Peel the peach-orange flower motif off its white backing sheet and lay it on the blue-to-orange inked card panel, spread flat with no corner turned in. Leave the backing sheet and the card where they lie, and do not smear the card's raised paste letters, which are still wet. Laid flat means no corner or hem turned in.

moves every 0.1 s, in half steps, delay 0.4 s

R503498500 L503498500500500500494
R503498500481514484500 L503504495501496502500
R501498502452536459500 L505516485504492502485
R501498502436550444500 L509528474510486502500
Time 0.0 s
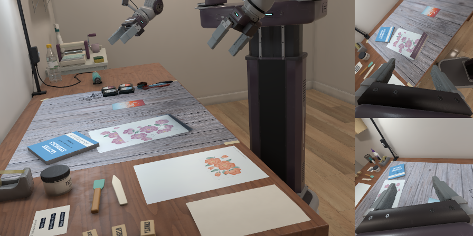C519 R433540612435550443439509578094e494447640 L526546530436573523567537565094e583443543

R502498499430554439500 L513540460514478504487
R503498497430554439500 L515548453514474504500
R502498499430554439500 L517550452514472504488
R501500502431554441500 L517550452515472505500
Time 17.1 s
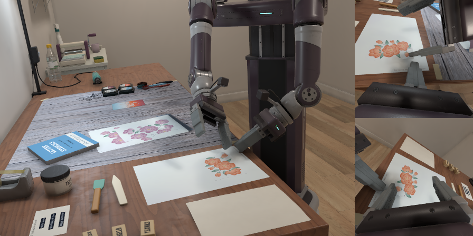C519 R515597474509552415431442457094e517514567 L529607482417556495494501600000e587513514

R498516501517516470500
R498516501517514470500
R497514500515514471500
R496516501515514471500
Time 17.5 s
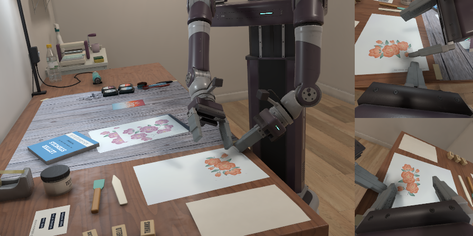C519 R514599474511558419418459460094e515512563 L529607482417556495494501600000e587513514

R497516500514514473500
R500518500510510481500
R500518500505506490500
R499518498502502496500
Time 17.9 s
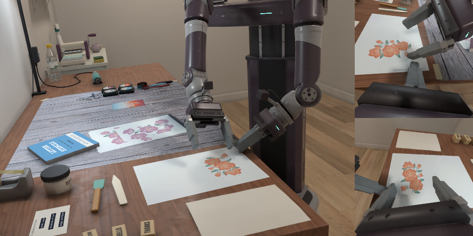C519 R514602475516564425407483466094e513511559 L529607482417556495494501600000e587513514

R499518498
R493512495
R488506495
R482506494
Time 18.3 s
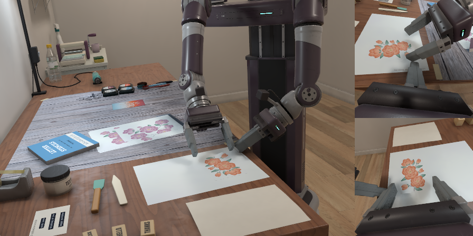C519 R514606475519567428404497472094e512514558 L529607482417556495494501600000e587513514

R478506493
R478506493
R481506493
R488506495
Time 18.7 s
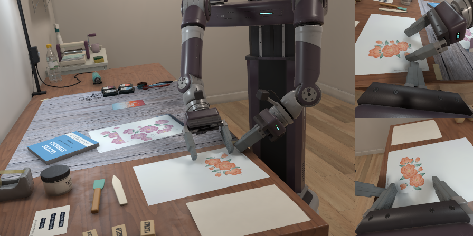C519 R513607475520566428404498471094e510516559 L529607482417556495494501600000e587514514

hold
hold
hold
hold
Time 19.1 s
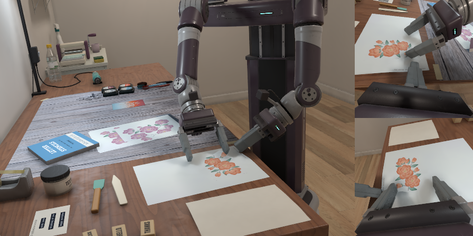C519 R510607474520566428404498471094e509517559 L529607482417556495494501600000e587514514

R495506497
hold
hold
hold
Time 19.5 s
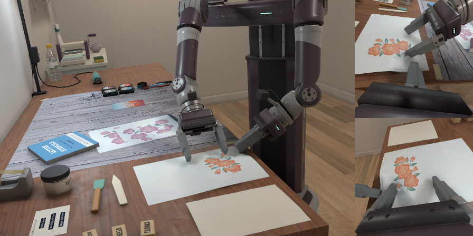C519 R509607474520566428404498471094e509517559 L529607482417556495494501600000e587514514

hold
hold
hold
hold
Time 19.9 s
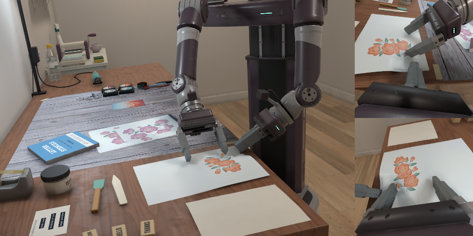C519 R509607474520566428404498471094e508517559 L529607482417556495494501600000e587514514

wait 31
R497500497501500504500
R502492499500500506500
R509486498496500508500
R514484498492500509500
R520486499488500508500
R522488495487500509500
R519490492485498510500
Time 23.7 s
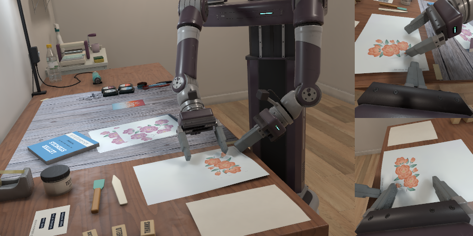C519 R510606474519566427404496472094e510514559 L529607482417556495494501600000e587513514

R516494491485498507500
R508498494
R502502496498500501500
R500502497
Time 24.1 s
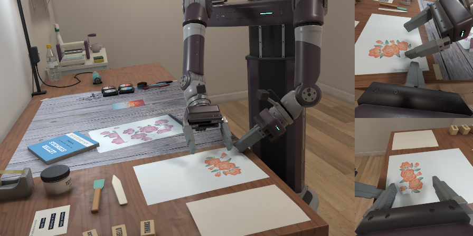C519 R514602474514560422405487472094e514514561 L529607482417556495494501600000e587513514

hold
hold
hold
hold
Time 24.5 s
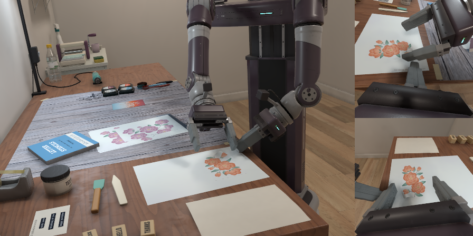C519 R516602473513557419406482472094e515516562 L529607482417556495494501600000e587513514

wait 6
R487492500 L501514504
R475484505501500502495 L501502502
R475484511505496509500 L504490492
R481484511507490518494 L505478478
R490490513511488525500 L509478458
R497496515515488530493 L512490443
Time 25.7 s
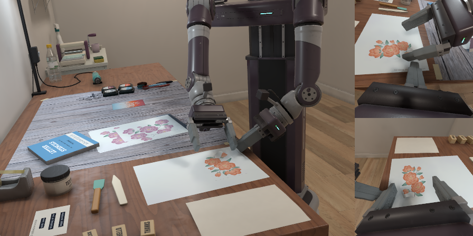C519 R514601473513557419406482472094e514513562 L529607482418557495494500600000e587512514

R502498514516486531500 L513500439
R502500512516486531494 L512504443
R502502512514486532500 L506512464499498498500
R502500512514486532493 L504522486
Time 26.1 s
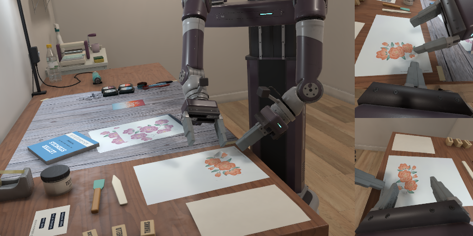C519 R510598475510564423411471464076e514507562 L530604475419558495494500600000e588511511

R500498513516486531500 L502524499
R500498513516486531493 L500522503
R499500511516488531500 L501522504
R499502508516488531494
